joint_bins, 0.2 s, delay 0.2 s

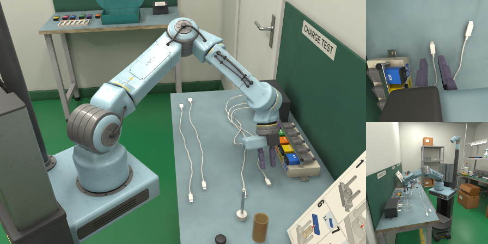R joints -15 67 -69 109 39 50 33, 453 -306 859, -21 -40 -89, -88 48 -1, 21. Torso joints 505. Base. Camera -250 -754 1525, 53 65 -54, 76 -65 -3

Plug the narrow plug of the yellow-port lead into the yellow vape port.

133 136 133 126 135 126 133 73 128 128 128 128
